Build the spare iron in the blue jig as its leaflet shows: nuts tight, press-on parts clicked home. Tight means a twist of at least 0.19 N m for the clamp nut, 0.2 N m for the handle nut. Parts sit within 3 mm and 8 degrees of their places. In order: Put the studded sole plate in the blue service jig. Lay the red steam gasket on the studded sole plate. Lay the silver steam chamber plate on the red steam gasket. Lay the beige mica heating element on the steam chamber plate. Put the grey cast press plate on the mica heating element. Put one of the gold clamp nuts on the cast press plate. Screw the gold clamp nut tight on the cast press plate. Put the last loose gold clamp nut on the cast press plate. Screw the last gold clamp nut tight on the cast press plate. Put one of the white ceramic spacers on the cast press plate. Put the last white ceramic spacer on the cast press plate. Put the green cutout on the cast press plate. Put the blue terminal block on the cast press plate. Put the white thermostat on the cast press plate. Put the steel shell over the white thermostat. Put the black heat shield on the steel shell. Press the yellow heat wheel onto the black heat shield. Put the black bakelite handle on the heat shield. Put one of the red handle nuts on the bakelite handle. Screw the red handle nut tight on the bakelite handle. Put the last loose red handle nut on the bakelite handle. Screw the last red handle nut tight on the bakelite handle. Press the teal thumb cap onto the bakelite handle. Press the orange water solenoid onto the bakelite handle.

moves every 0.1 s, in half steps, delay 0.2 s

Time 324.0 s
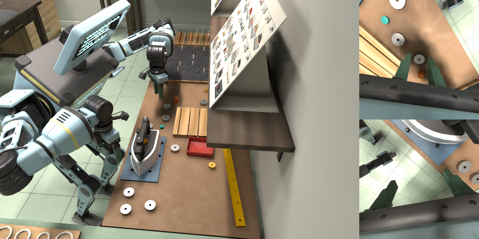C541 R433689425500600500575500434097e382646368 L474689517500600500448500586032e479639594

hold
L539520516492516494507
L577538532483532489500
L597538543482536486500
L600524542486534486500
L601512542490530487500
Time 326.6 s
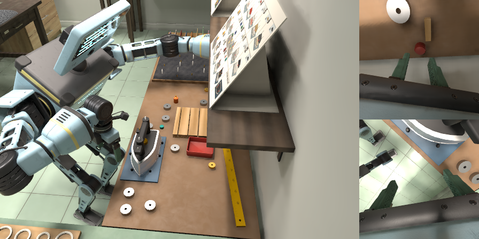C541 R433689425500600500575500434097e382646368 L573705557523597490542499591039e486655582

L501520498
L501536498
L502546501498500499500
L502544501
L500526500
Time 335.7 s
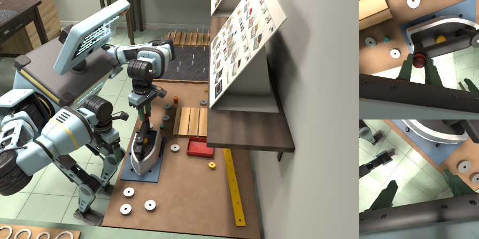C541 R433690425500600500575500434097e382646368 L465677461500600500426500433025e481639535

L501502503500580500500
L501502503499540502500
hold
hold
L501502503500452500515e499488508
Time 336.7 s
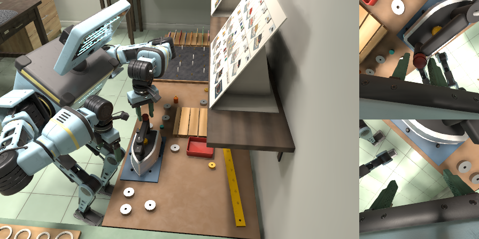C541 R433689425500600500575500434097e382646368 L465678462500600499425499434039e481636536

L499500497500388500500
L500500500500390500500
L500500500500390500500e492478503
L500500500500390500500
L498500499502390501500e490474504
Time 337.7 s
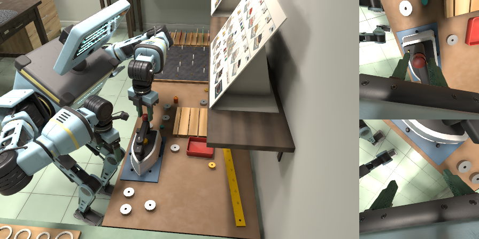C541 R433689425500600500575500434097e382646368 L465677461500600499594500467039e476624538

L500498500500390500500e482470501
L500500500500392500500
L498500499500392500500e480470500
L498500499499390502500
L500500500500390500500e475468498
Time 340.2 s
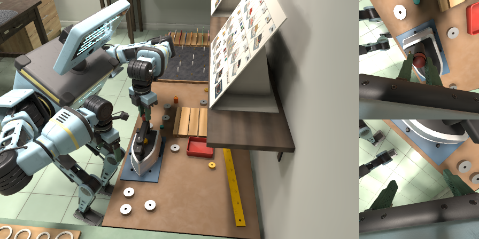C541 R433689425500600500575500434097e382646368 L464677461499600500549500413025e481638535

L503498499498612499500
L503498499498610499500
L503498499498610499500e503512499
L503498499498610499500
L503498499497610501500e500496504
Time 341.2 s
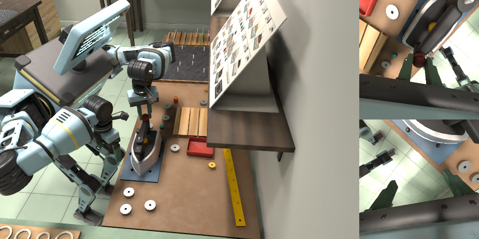C541 R433689425500600500575500434097e382646368 L464678461500600500401500486025e482643533

hold
L503498499498452499515e495462513
L503498499500406500514e492454514
L500498500499390502500e494468510
L498502499499390502500
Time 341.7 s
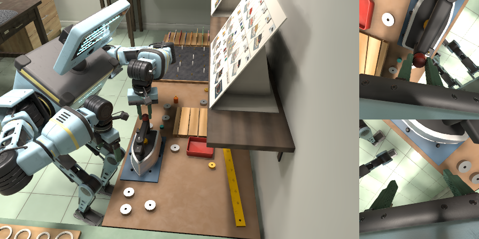C541 R433689425500600500575500434097e382646368 L465677461500600500405500470039e481638535

L500500500500390500500e494476508
L500500500500388500500
L500500500500390500500
L500500500502390501500
L500500500502390501500
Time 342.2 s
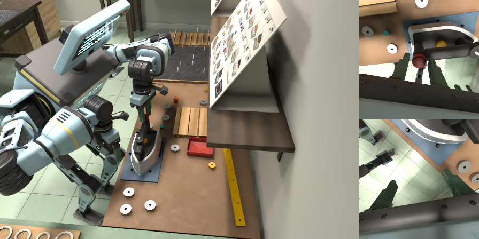C541 R433689425500600500575500434097e382646368 L465677461500600499478499403039e479633536

L500500500500394500500
L499500502500394500500e493480506
L499500502502390501500
L500500500500390500500e490474504
L501500498500390500500
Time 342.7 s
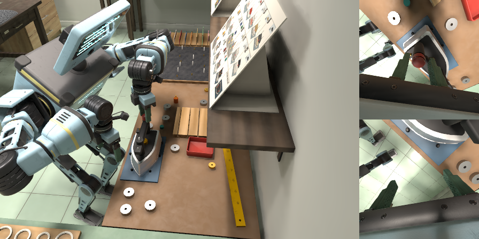C541 R433689425500600500575500434097e382646368 L465677461500600500578500438039e478628537

L500500500500390500500e488474504
L498500499502390501500
L500500500502390501500e483470504
L500500500500390500500
L500500500500390500500e481470503
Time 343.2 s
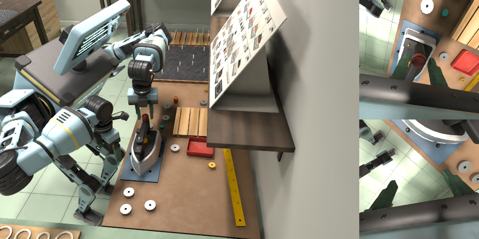C541 R433689425500600500575500434097e382646368 L465677461500600500597500526039e474621538

L500500500500390500500
L500500500500390500500e478468500
L498500499500390500500
L498500499500394500500e475470498
L500500500499400502461
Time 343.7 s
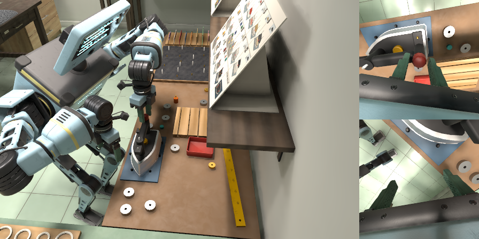C541 R433689425500600500575500434097e382646368 L465677461500600500516500599039e469613538

L500500500500462500500e516520502
L500500500500548500500e556574502
L503500499499598502500e564598498
L503500499497610501500
L503500499498614499500
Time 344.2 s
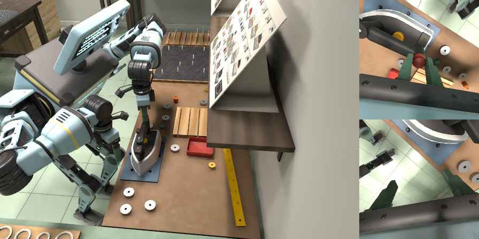C541 R433690425500600500575500434097e382646368 L465677461499600500512500599025e475622538

L503500499498614499500
L503500499498610499500
L503500499498606499500e507516499
L503500499497608501500e503504503
L501500498497610501500
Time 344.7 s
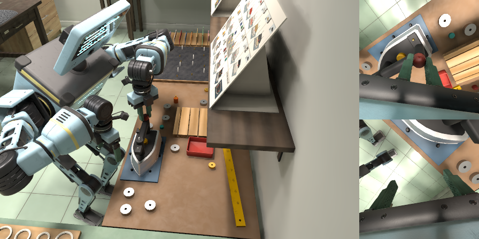C541 R433689425500600500575500434097e382646368 L464678461500600500587500549025e479631536

L501500498497612501500
L501500498497610501500e507520499
L501500498497610501500
L501498498497610501500
L501498498497610501500e505518498
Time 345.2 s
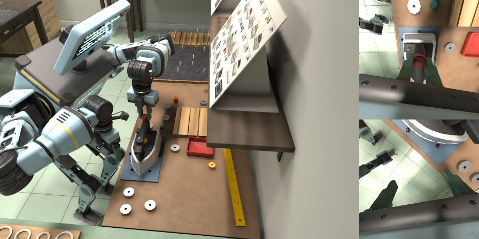C541 R433689425500600500575500434097e382646368 L465678461500600500587500451025e480636535

L501498498497610501500
L501498498498610499500
L503498499498610499500e503516497
L503498499498612499500
L503498499498610499500e502510496
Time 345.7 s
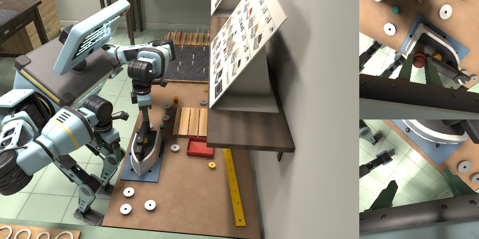C541 R433690425500600500575500434097e382646368 L465678461499600500491500400025e481641534

L503498499498610499500
L503498499497610501500e501504498
L503498499497610501500e501500503
L503498499497610501500e500496504
L503498499497582501500
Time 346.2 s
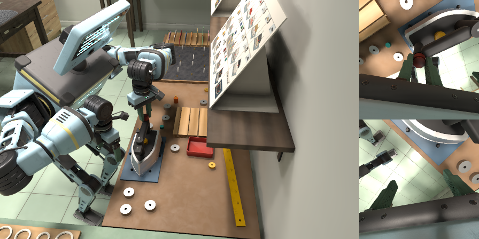C541 R433689425500600500575500434097e382646368 L464678461500600500410500457025e482643533

L503498499497538501500
hold
hold
L503498499498452499515e495462513
L503498499500406500514
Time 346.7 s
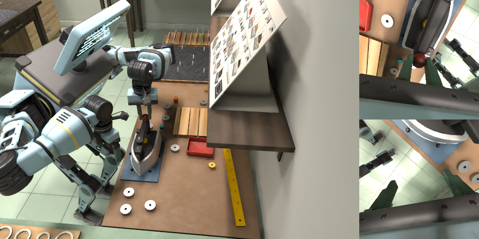C541 R433689425500600500575500434097e382646368 L464678461500600500400500494025e482643533

L500500500499388502500e495468513
L498502499499388502500
L499498502500390500500
L499500502500390500500e493476506
L500500500500390500500
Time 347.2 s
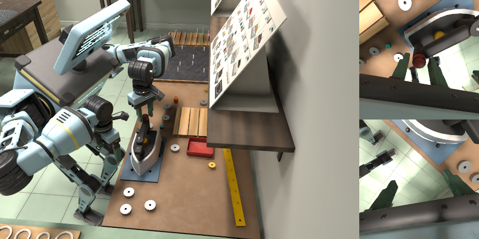C541 R433690425500600500575500434097e382646368 L465678461499600500440499420039e480635536

L500500500502390501500
L500500500502392501500
L500500500500394500500
L500500500500394500500
L500500500500390500500e490476502
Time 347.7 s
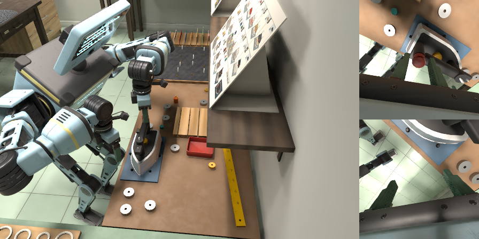C541 R433689425500600500575500434097e382646368 L465677461500600500538500407039e479630537

L500500500500390500500
L500500500502390501500e488474504
L500500500502390501500
L500500500500390500500e486472503
L500502500500390500500
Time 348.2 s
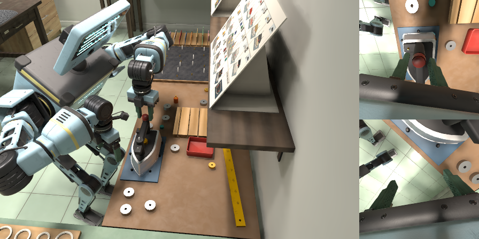C541 R433690425500600500575500434097e382646368 L465678461500600500600500495039e476624537

L500500500500390500500e484472502
L498500499500390500500
L498500499499390502500e480470500
L500500500499390502500
L500500500502390501500e477468499
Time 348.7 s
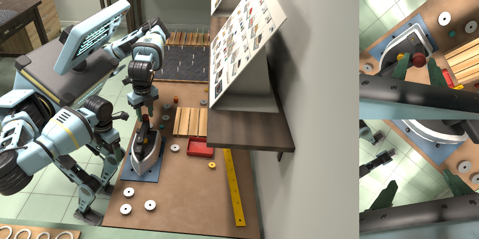C541 R433689425500600500575500434097e382646368 L465678461500600500563500577039e471616538

L500500500502390501500
L500500500500398500461
L500500500500474500500e514518502
L500500500500560500500e546560504
L503500499498602499500
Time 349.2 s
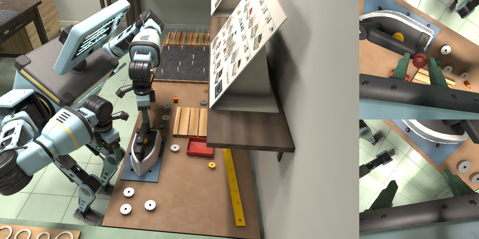C541 R433689425500600500575500434097e382646368 L465678461500600500475500597028e468612538

L503500499498610499500
L501500498498612499500
L501500498497612501500e515528500
L501500498497612501500
L501498498497612501500
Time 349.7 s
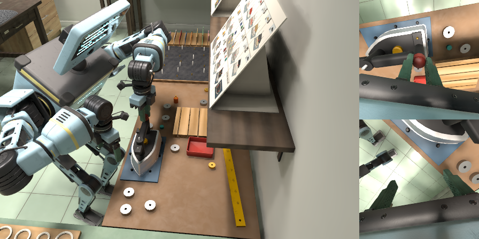C541 R433689425500600500575500434097e382646368 L465678461500600500571500570025e476624537

L501498498497612501500e512526498
L501498498497612501500
L501498498497612501500e510524498
L501498498497612501500
L501498498497610501500e507518499
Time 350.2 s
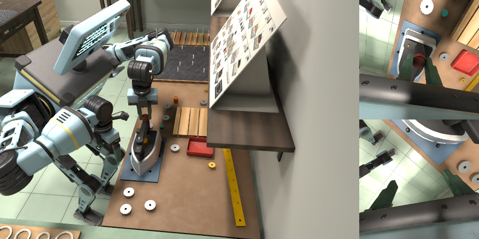C541 R433689425500600500575500434097e382646368 L465678461500600500597500474025e479631536

L501498498497610501500
L501498498499610502500
L501498498499610502500e506522496
L501498498499610502500
L501498498498610499500e503514497
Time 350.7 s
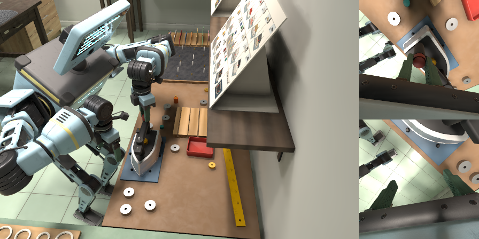C541 R433689425500600500575500434097e382646368 L465678461500600500536500407025e481637535

L501498498498610499500
L501498498498612499500e503516497
L501498498497610501500
L501498498497610501500e503516497
L503498499497612501500
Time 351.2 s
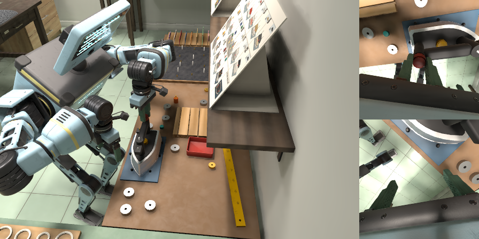C541 R433689425500600500575500434097e382646368 L464678461500600500430500428025e482642534

L503498499497606501500e503512499
L503496499497568501500
hold
L503496499497504501500
hold
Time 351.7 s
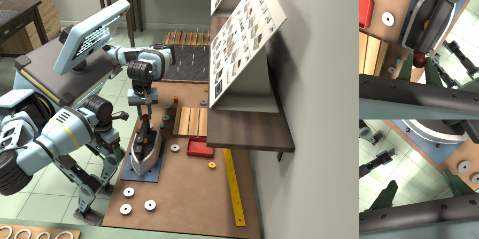C541 R433689425500600500575500434097e382646368 L464678461500600500400500493025e482644533

L503496499498494499514
L503498499500458500500e495468511
L500500500499414502500
L499500502499392502500e495470511
L497500501500390500500
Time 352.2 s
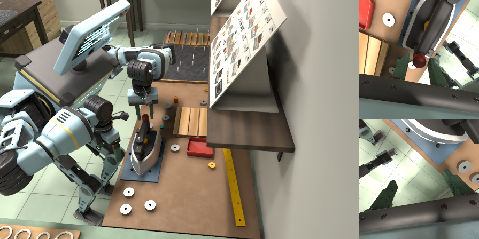C541 R433690425500600500575500434097e382646368 L465678461500600500408500462039e481640534

L500500500500390500500
L500500500500390500500e497486503
L500500500500390500500e494478504
L498500499502390501500
L500500500501390503500e493478506
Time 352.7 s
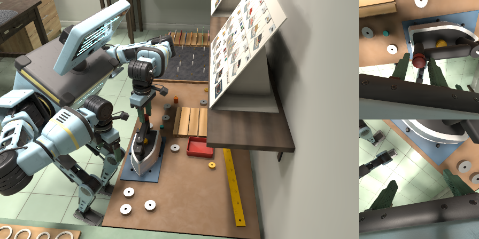C541 R433689425500600500575500434097e382646368 L465678461500600499486499401039e480634536

L500500500500394500500
L500500500500394500500
L500500500500392500500
L500500500502390501500
L500500500502388501500
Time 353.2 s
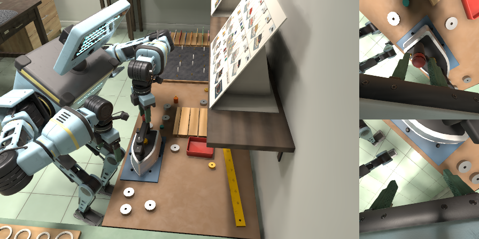C541 R433689425500600500575500434097e382646368 L465678461500600499577500436039e478629537

L500500500500388500500e490476504
L500500500500390500500
L500500500500390500500e488474504
L500500500500390500500
L500500500502390501500e483470504
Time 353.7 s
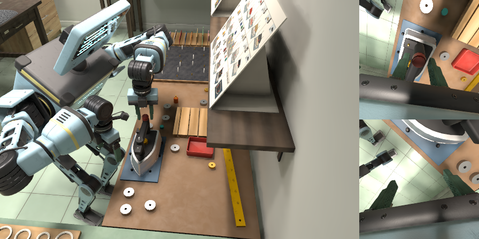C541 R433689425500600500575500434097e382646368 L465678461500600499594500534039e476624538

L500500500502390501500
L498500499500390500500e481470499
L500500500500390500500
L500500500500390500500e478468502
L500500500500394500461
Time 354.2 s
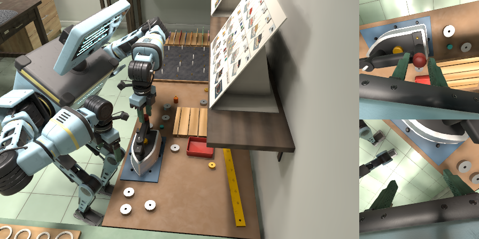C541 R433689425500600500575500434097e382646368 L465678461500600500529500596039e471616538

L498500499500464500500e509512504
L500500500500552500500
L503502499499600502500
L503502499497610501500
L501500498498614499500e518530499
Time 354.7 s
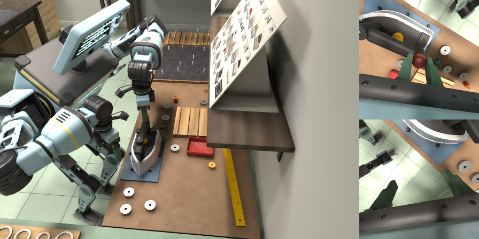C541 R433689425500600500575500434097e382646368 L464678461500600500504500600026e473619538

L501500498498614499500
L501500498498612499500
L501500498498612499500e512524498
L501500498497612501500
L501500498497612501500
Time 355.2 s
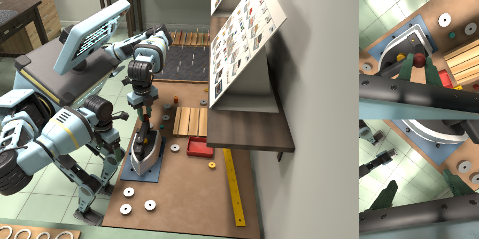C541 R433689425500600500575500434097e382646368 L465678461500600500588500547025e477627537

L501500498497612501500e510524498
L501500498497612501500
L501500498497610501500e509524495
L501500498497610501500
L501500498499610502500e506520496
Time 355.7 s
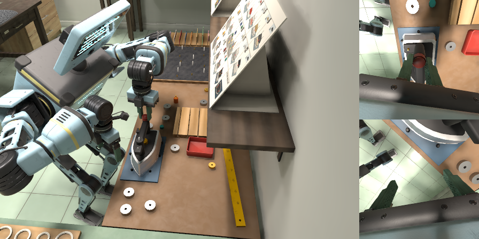C541 R433689425500600500575500434097e382646368 L465678461500600500579500439025e480633536

L501500498499610502500
L501500498500612500500e504518495
L501500498498612499500
L501498498498610499500e503514497
L500498500498610499500
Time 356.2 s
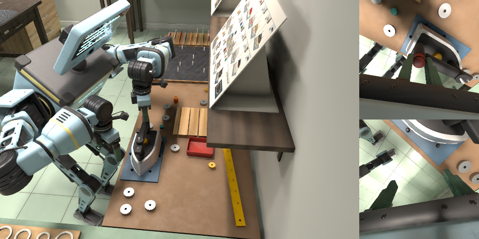C541 R433689425500600500575500434097e382646368 L465678461500600500497500400025e481639535

L500498500498610499500
L500498500497612501500e502514494
L500498500497612501500
L500498500497608501500
L502498501497572501500e501506498
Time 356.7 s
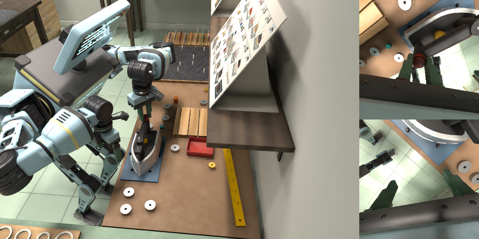C541 R433690425500600500575500434097e382646368 L464678461500600500408500461025e482643533

L502498501499530502500
hold
hold
L500498500500452500514e496470514
L502498501500406500500
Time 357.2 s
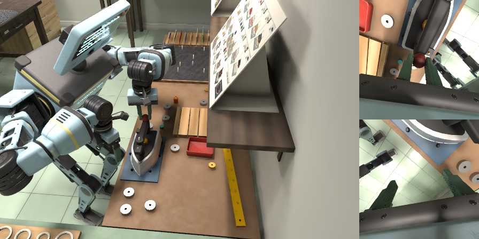C541 R433689425500600500575500434097e382646368 L464678461500600500400500494025e482644533

L500500500499390502500e495472511
L500502500499390502500
L500500500500390500500
L498500499502388501500e495482502
L500500500502390501500
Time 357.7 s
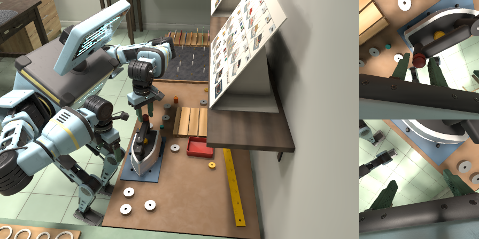C541 R433689425500600500575500434097e382646368 L465678461500600499449499414039e481637535

L500500500500392500500e493476506
L500502500500392500500
L500500500500394500500
L500500500500392500500
L500500500502390501500
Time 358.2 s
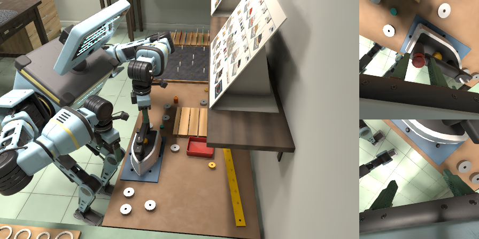C541 R433689425500600500575500434097e382646368 L465678461500600500538500407039e479632536

L500500500501390503500e492480503
L500500500500390500500
L500498500500390500500e490474504
L500500500500390500500
L500500500502390501500e486472503
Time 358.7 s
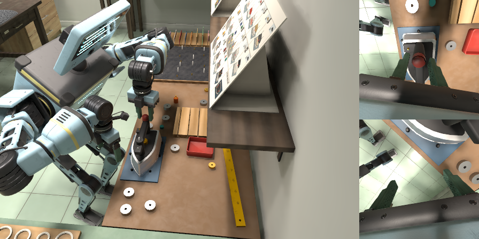C541 R433689425500600500575500434097e382646368 L465678461500600500600500495039e477626537

L500500500502392501500
L500500500500390500500
L500500500500388500500e483470504
L500500500500388500500
L498500499500390500500e478468500
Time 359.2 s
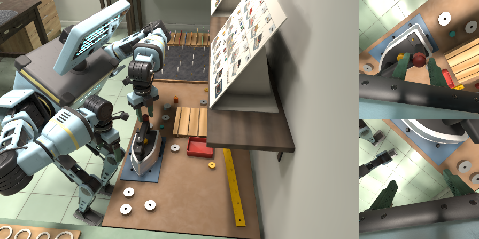C541 R433689425500600500575500434097e382646368 L465678461500600500555500584039e473619538

L498502499500390500500
L500500500500400500461
L499500502500472500500e514520502
L500498500500558500500e547570502
L503500499499600502500
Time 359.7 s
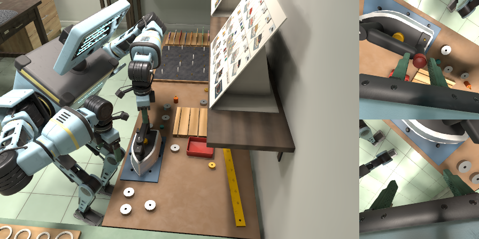C541 R433689425500600500575500434097e382646368 L465678461500600500475500597029e470615538

L503500499499608502500
L503500499498608499500
L503500499498610499500e513528499
L503500497497610501500
L503500497497610501500e510524498
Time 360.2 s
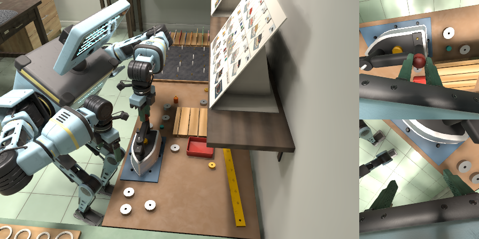C541 R433689425500600500575500434097e382646368 L464678461500600500569500573025e478628537

L502500496497606501500
L502500496497606501500e504510500
L502500496497606501500
L502500496497608501500e506518496
L502500496497610501500
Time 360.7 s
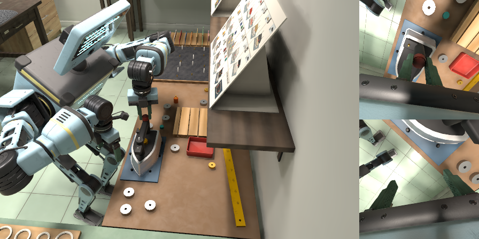C541 R433689426500600500575500434097e382646368 L465678462500600500600500491025e479632536

L500500496497610501500e507522499
L499498497497610501500
L499498497497608501500e505518498
L499498497499610502500
L499498497499610502500e503516497
